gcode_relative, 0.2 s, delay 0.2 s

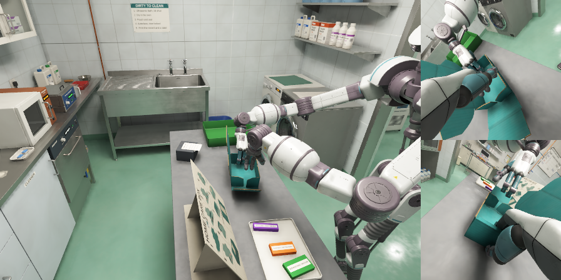R 737 -139 20, 3 12 -99, 4 99 12, 4, tips 23 49 151, 30 73 153, 6 75 154. L 709 109 119, 15 25 -96, -4 97 24, 0, tips 83 -118 99, 33 -100 130, 7 -106 138. Base. Camera 823 1062 843, 7 -87 -50, -100 -9 1

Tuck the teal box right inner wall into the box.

T1 G91 G1 X0.0 Y0.0 Z0.0 A0.0 B0.0 C0.0 S0.0
T2 G91 G1 X-13.7 Y-44.5 Z9.4 A-8.4 B0.1 C-0.9 S0.0
